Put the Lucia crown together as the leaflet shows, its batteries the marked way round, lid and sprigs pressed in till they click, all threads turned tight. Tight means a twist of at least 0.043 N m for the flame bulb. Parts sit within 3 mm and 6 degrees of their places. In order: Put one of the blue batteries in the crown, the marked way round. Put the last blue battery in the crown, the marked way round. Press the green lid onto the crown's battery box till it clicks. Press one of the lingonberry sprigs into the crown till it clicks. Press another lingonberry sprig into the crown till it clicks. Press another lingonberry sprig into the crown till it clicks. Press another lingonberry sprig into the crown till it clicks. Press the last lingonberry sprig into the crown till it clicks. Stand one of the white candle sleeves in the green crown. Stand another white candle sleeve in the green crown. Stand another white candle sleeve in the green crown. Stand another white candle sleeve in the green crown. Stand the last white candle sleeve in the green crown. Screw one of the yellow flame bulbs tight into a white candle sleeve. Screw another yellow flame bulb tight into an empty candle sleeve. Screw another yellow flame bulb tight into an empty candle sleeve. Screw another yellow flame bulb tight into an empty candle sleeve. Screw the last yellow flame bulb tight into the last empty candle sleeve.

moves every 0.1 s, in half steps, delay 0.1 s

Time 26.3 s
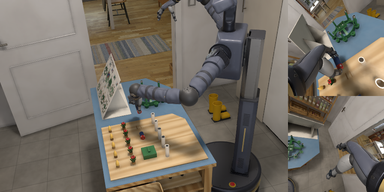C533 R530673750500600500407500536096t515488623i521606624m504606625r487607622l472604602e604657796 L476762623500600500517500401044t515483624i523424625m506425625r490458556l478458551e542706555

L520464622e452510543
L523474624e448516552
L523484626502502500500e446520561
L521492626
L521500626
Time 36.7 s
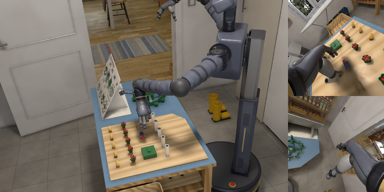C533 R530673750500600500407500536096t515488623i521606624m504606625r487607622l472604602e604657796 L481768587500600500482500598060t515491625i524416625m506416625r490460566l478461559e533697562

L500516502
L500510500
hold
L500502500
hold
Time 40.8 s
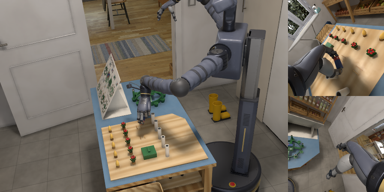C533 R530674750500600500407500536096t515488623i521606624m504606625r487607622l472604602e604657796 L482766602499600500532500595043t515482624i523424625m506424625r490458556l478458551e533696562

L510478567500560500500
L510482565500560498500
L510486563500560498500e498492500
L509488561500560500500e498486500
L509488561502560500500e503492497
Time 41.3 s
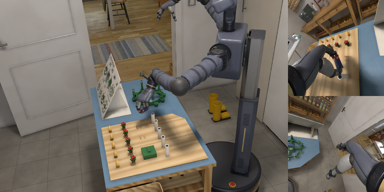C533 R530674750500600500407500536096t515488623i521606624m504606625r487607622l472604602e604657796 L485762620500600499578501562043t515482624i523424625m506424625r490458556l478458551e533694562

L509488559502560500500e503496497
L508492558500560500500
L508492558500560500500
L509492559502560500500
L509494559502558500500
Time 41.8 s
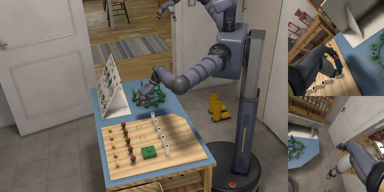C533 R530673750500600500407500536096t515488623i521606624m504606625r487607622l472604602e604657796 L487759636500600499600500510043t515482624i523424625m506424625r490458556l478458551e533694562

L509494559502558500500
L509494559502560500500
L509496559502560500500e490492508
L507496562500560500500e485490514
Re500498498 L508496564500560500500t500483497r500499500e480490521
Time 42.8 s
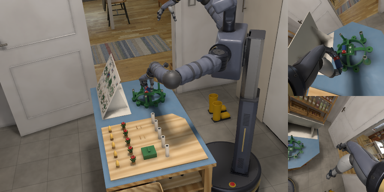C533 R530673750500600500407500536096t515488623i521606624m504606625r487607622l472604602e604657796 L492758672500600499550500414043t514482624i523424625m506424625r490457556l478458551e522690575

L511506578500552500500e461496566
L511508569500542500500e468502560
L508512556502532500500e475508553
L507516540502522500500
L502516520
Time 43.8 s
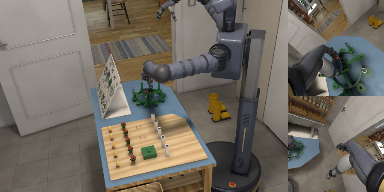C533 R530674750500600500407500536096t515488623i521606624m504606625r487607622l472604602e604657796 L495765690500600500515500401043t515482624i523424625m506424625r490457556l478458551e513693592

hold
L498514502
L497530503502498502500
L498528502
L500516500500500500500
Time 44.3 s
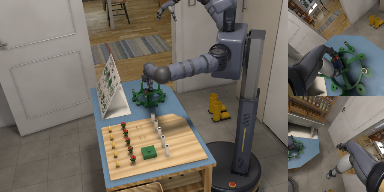C533 R530674750500600500407500536096t515488623i521606624m504606625r487607622l472604602e604657796 L494769690500600501516501401043t515482624i523424625m506424625r490457556l478458551e513695593

L500508500
L500510500
L500510500
L500510500
L500506500
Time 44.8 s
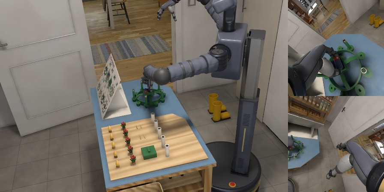C533 R530673750500600500407500536096t515488623i521606624m504606625r487607622l472604602e604657796 L494772690500600500515500401043t515482624i523424625m506424625r490457556l478458551e513696593

hold
hold
L502500498
L501500496
L501502496
hold
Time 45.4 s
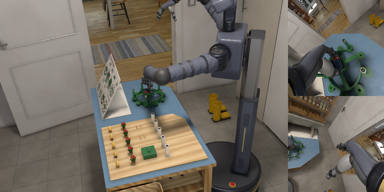C533 R530674750500600500407500536096t515488623i521606624m504606625r487607622l472604602e604657796 L494773690500600500515500401043t515482624i523424626m506424625r490457556l478458551e513697593

L500504498
L500506498t501487498i500507499m500506499
Lt500496500i500502500m500502500
Lt500501500i500499500m500499500
Lt500502500i500498500m500498500
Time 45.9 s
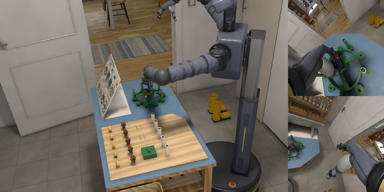C533 R530673750500600500407500536096t515488623i521606624m504606625r487607622l472604602e604657796 L494773690499600501515501401045t515483625i524424626m506424625r490457556l478458551e513697593

Lt500503500i500496500m500496501
Lt500503500i500495500m500495501
Lt500504500i500494500m500493501r500501502l501502502
L500504500m500492501r500502506l501503504
Lt500501500i500499500m500492501r500501504l500501504
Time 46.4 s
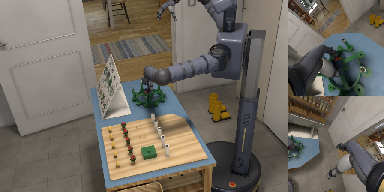C533 R530673750500600500407500536096t515488623i521606624m504606625r487607622l472604602e604657796 L494773690499600501515501401053t515488625i524418626m506422624r490458557l479459552e513697592

Li500501500m500492502r500501503l500501503
Lm500499501r500500502
Lm500503500l500500502
Li500501500r500500502l500500502
Lr500500502
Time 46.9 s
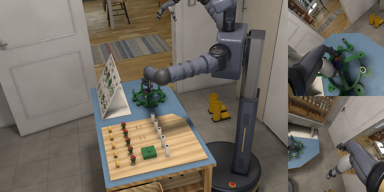C533 R530674750500600500407500536096t515488623i521606624m504606625r487607622l472604602e604657796 L494773690500600500515500401056t515488625i524418626m506416626r490459562l478460556e513697593

Lr500500502l500500502
L500496500i500501500r500500502
L500482500r500500502
L502462498t500496500i500504500m500504500l501500501e501478496
L500442492500498500500t500489500i500512500m500512500e505466485
L500432480500492500500t500489500i500512500m500512500
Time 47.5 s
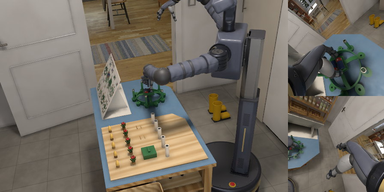C533 R530673750500600500407500536096t515488623i521606624m504606625r487607622l472604602e604656796 L494768689500600500515500401052t515487625i524420626m506419626r490459566l478460559e514693591

L499440441500484500500t500489500i500507500m500511500
L497456400500476500500t500496500i500505500
L496470376500468500500t500497500
L496480370500464498500t501497499i500504499m500503499
L496486370500460498500t500498500i500501500m500500499
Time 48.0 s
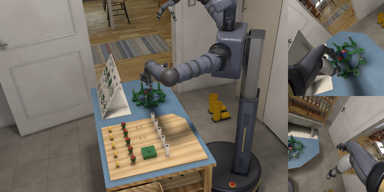C533 R530674750500600500407500536096t515488623i521606624m504606625r487607622l472604602e604656796 L494755670499600500533501406028t515475625i524432626m506432626r490459566l479460559e524689573

L497490372500456500500t500499500
L497494372500452500500m500499500
L496496370498450498500
L496498368498448498500e605518445
L496500368500448500500e603522457
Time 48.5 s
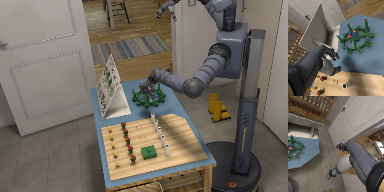C533 R530673750500600500407500536096t515488623i521606624m504606625r487607622l472604602e604657796 L492753631499600501573501431026t515474625i524433626m506433625r490459566l479460559e556693546

L496502370500448500500e600524468
L494502370498448498500e591522474
L494504370498450498500
L496508370500450500500
L496510370500452500500
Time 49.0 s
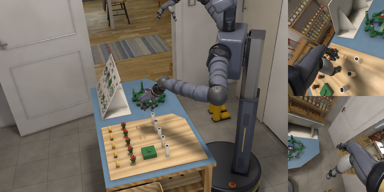C533 R530673750500600500407500536096t515488623i521606624m504606625r487607622l472604602e604657796 L491753595500600501596500474026t515474625i524433626m506433625r490459566l479460559e581699540

L494512368498456500500e553512497
L494518370498460498500e539516500
L496522376500464500500
L497528392500470500500
L498532415498478500500
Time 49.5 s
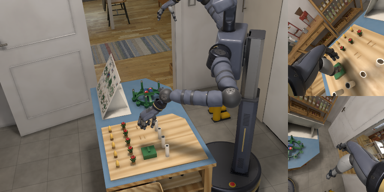C533 R530673750500600500407500536096t515488623i521606624m504606625r487607622l472604602e604657796 L490758560499600501599500512026t515474625i524433626m506433625r490459566l479460559e591701539

L498532443498486500500
L499532467498490500500e498506500
L499528488e496508501
L500522498
L500516500500500500500
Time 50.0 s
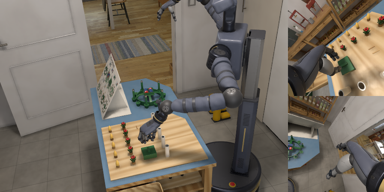C533 R530674750500600500407500536096t515488623i521606624m504606625r487607622l472604602e604657796 L489766549500600500597500522026t515474625i524433626m506433625r490459566l479460559e591701539

L500510502
hold
hold
L500500500
hold
L500504500
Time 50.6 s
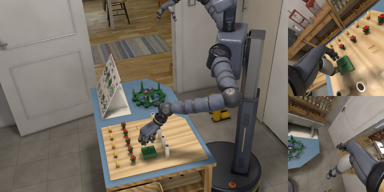C533 R530674750500600500407500536096t515488623i521606624m504606625r487607622l472604602e604657796 L489768549500600500597500522026t515474625i524433626m506433625r490459566l479460559e591701539

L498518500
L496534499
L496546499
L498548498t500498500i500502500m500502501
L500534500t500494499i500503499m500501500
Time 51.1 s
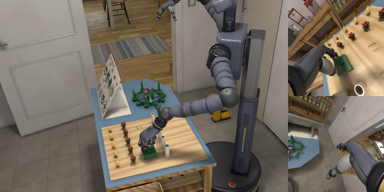C533 R530674750500600500407500536096t515488623i521606624m504606625r487607622l472604602e604657796 L489778549500600500597500522025t515473625i524433626m506433625r490459566l479460559e587701539

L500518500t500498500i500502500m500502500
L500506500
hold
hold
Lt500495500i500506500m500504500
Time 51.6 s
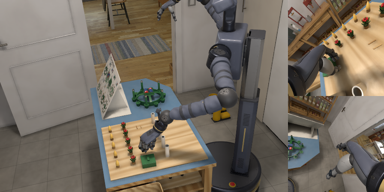C533 R530673750500600500407500536096t515488623i521606624m504606625r487607622l472604602e604657796 L489780549500600500597500522021t515471624i524435626m506435625r490459566l479460559e586701539

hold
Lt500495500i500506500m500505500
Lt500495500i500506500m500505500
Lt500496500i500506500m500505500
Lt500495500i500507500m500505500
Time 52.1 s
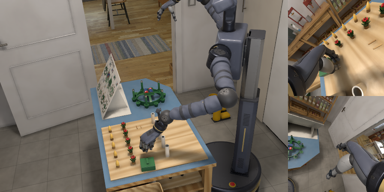C533 R530673750500600500407500536096t515488623i521606624m504606625r487607622l472604602e604657796 L489780549500600500597500522006t515464625i524444626m506442625r490459566l479460559e586701539

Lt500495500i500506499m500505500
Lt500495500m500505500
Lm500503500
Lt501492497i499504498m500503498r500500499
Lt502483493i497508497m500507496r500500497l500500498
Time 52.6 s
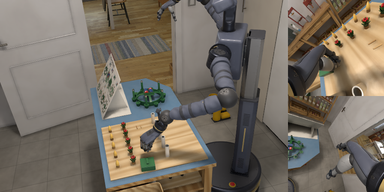C533 R530673750500600500407500536096t515488623i521606624m504606625r487607622l472604602e604657796 L489780549500600500597500522000t515458625i524450625m506448625r490459566l479460559e586701539

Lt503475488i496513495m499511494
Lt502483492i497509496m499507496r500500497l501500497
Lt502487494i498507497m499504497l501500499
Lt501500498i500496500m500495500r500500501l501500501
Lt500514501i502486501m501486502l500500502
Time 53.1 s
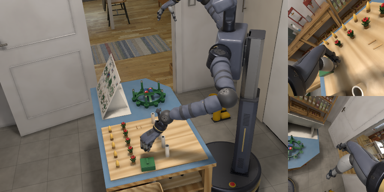C533 R530673750500600500407500536096t515488623i521606624m504606625r487607622l472604602e604657796 L489780549500600500597500522000t515455623i524449625m505448623r490459563l479460557e586701539

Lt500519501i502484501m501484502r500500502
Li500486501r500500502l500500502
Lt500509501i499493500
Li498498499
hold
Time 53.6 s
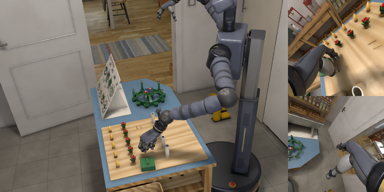C533 R530673750500600500407500536096t515488623i521606624m504606625r487607622l472604602e604657796 L489780549500600500597500522027t515474624i524433625m506432625r490459566l479461560e586701539

hold
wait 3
L500484500e508506500
L500468500
L500450502
L502438502
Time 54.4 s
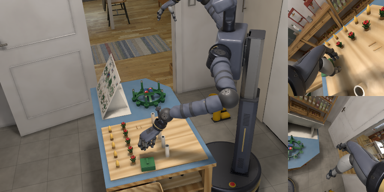C533 R530673750500600500407500536096t515488623i521606624m504606625r487607622l472604602e604657796 L489774549499600500597500522027t515474624i524433625m506432625r490459566l479461560e588701539

L500432500
L500438500e510500500
L500476502e504508501
L500514502
L500528500
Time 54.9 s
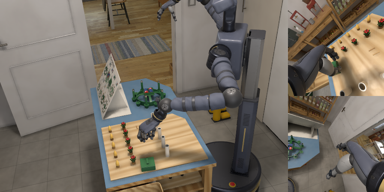C533 R530673750500600500407500536096t515488623i521606624m504606625r487607622l472604602e604657796 L489764549499600500597500522027t515474624i524433625m506432625r490459566l479461560e591701539

L500524500
L498516500
L500510500
hold
hold
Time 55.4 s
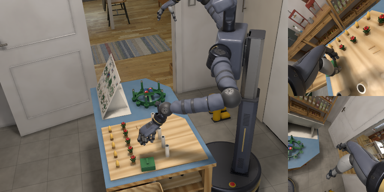C533 R530674750500600500407500536096t515488623i521606624m504606625r487607622l472604602e604657796 L489768549500600500598500522027t515474624i524433625m506432625r490459566l479461560e590701539

hold
L501484494500502500500
L499470484500504500500
L497466460500508500500
L497472437500510500500e508502500
L496486423500510500500
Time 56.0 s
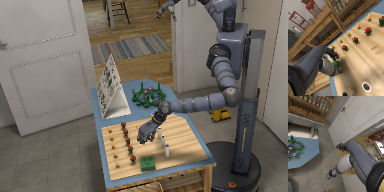C533 R530674750500600500407500536096t515488623i521606624m504606625r487607622l472604602e604657796 L488763543500600500598500518027t515474624i524433625m506432625r490459566l479461560e591701539

L494502424500510500500
L496516442498510500500
L497524466
L499524484500502500500
L501522496
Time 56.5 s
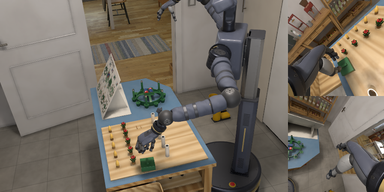C533 R530673750500600500407500536096t515488623i521606624m504606625r487607622l472604602e604657796 L487765528500600500599500511027t515474624i523433625m506432625r490459566l479461560e589701539

L500516500
L500510502
L500504500
hold
hold
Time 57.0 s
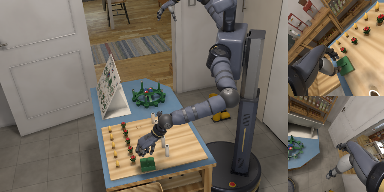C533 R530673750500600500407500536096t515488623i521606624m504606625r487607622l472604602e604657796 L487768528500600500599500511027t515474624i523433625m506432625r490459566l479461560e588701539

hold
L500518500
L500536500498498500500e494508501
L500548498
L500548498500498500500t500497500i500502500m500503500
L502536500t501493499m500503499
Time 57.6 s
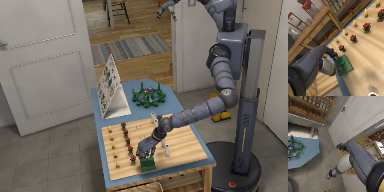C533 R530673750500600500407500536096t515488623i521606624m504606625r487607622l472604602e604657796 L487775528500600499599500511027t515474624i523433625m506432625r490459566l479461560e586702539

L500518500t500497500m500502500
Lt500493499i500503500m500503499l500500499
Lt500502500i500499500m500499500l500501500
Lt500498500i500503500m500504500
Lt500498500i500504500
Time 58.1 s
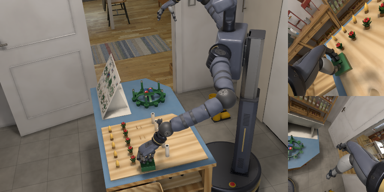C533 R530673750500600500407500536096t515488623i521606624m504606625r487607622l472604602e604657796 L487780527500600500599500512018t515469624i523435625m506436625r490459566l479461559e584702540

Lm500504500
Lt500497500i500505500m500505500
Lt500498500i500504500m500505500
Lt500498500i500505500
Lt500501500i500501500m500501500
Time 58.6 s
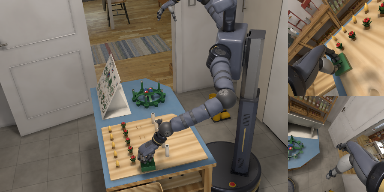C533 R530673750500600500407500536096t515488623i521606624m504606625r487607622l472604602e604657796 L487780527500600500599500512010t515467624i524442626m506442626r490459566l479461560e584702540

Lt501490497i499504498m500504498r500500499l500499499
Lt502479492i498508496m499509495r500500497l500500497
Lt503472488i498512495m499512493l501500497
Lt503474489r500500497l501499497
Li498513495m499512494r500500497l501499497
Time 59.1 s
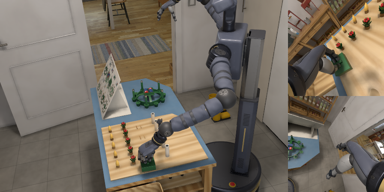C533 R530673750500600500407500536096t515488623i521606624m504606625r487607622l472604602e604657796 L487780527500600500599500512006t516464623i524443625m506443625r491459563l479461557e584702540

hold
Lr499500497l500500498
Lr499500497l500500498
hold
L500492500r500499498l500499498
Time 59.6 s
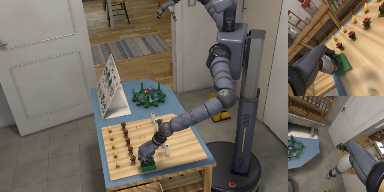C533 R530673750500600500407500536096t515488623i521606624m504606625r487607622l472604602e604657796 L487780527500600500599500512006t516464623i524443625m506443625r490460558l479460553e584702540

L500482502
L499466504
L496450511t502475489r500499499l500499499
L489438533
L482432557e504494499
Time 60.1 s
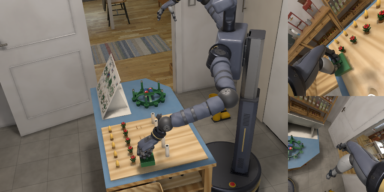C533 R530673750500600500407500536096t515488623i521606624m504606625r487607622l472604602e604657796 L486771529500600500599500512006t515464623i524443625m506443625r490458557l478459551e586701539

L475434585r500499499e492496500
L470442609e478494501
L471452621e462490502
L474460626e456488503
L479470629e444494508
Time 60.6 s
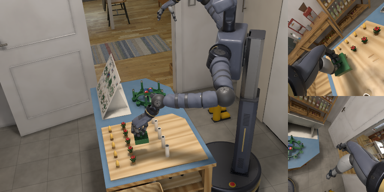C533 R530674750500600500407500536096t515488623i521606624m504606625r487607622l472604602e604657796 L479755560500600500599500512006t515464623i524443625m506443625r490457556l478458551e580698540

L481474631500498500500
L486480632
L488484634
L492486635
L496488634
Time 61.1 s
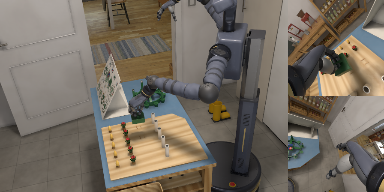C533 R530673750500600500407500536096t515488623i521606624m504606625r487607622l472604602e604657796 L475750592500600499599500513006t515464623i524443625m506443625r490457556l478458551e565695543

L502490633
L504492634
L508494633e403472570
L513498634
L517498634
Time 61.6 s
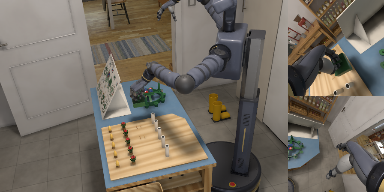C533 R530674750500600500407500536096t515488623i521606624m504606625r487607622l472604602e604657796 L477748632499600499599501513006t515464623i524443625m506443625r490457556l478458551e534688562

L521504633
L524504630
L528508631e431490617
L532512630e441492625
L535516625e453504625
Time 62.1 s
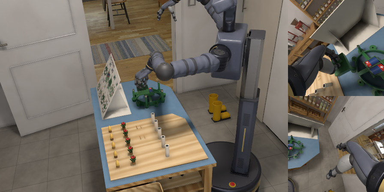C533 R530673750500600500407500536096t515488623i521606624m504606625r487607622l472604602e604657796 L484750668500600499599500513006t515464623i524443625m506443625r490457556l478458551e513685592

L535522607502498500500e468510607
L530524583
L522526555
L513528534
L505526515
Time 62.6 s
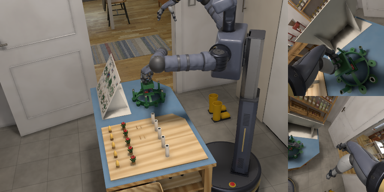C533 R530674750500600500407500536096t515488623i521606624m504606625r487607622l472604602e604657796 L491757689500600500599500514006t515464623i524443625m506443625r490457556l478458551e508689614

L503522503
L500516498
L500510498
hold
L500502500
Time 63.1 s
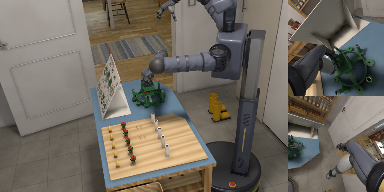C533 R530673750500600500407500536096t515488623i521606624m504606625r487607622l472604602e604657796 L491760689500600500599500514006t515464623i524443625m506443625r490457556l478458551e508692615

hold
hold
L491504506492500491500i497514494
L483506514486500485500
L485508514488500484500
L493510508492500490500
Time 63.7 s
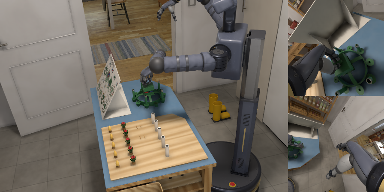C533 R530673750500600500407500536096t515488623i521606624m504606625r487607622l472604602e604657796 L489762691507600494599494514006t515464623i524443625m506443625r490457556l478458551e508692619

L498510502
L500510498
L502506498
L503502497
L507500496
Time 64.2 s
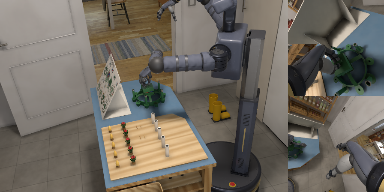C533 R530673750500600500407500536096t515488623i521606624m504606625r487607622l472604602e604657796 L489764691510599491599491514006t515464623i524443625m506443625r490457556l478458551e508693620

L509500494
L509502492503500505500
L509506492508500510500e501498485
L507508494511500512500
L507506496508500510500
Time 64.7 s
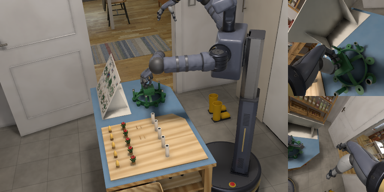C533 R530674750500600500407500536096t515488623i521606624m504606625r487607622l472604602e604657796 L490765690506600494599495514006t515464623i524443625m506443625r490457556l478458551e508693618

L505506497506500507500
L502506498503500505500
hold
hold
hold
